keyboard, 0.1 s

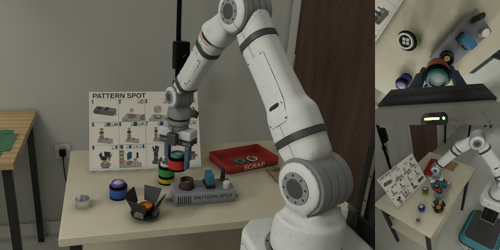R -13 540 1129, 0 100 0, 87 0 -48, 58. Base. Camera 666, 1 34 94, 100 -4 0

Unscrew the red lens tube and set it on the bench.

> a12 f5 w3 e12 x10
